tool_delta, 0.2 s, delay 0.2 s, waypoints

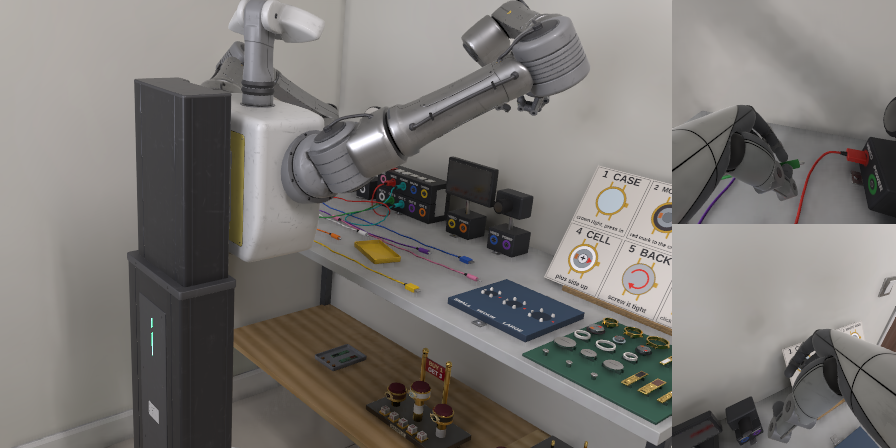R 433 259 1649, 6 81 58, 99 0 -10, 22, tips 15 24 122, 17 77 124, 7 47 80, -11 44 71. L -67 602 2263, 17 84 51, 95 0 -32, 0, tips 18 -40 122, 19 -62 123, 7 -49 68, -11 -47 61. Base. Camera 655, 2 32 95, 100 -6 0

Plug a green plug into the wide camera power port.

R500500500500500500501t500499500m499500499r500500500 L518502512483494529500t503471485i506527481m500500500r500500499 B500500500
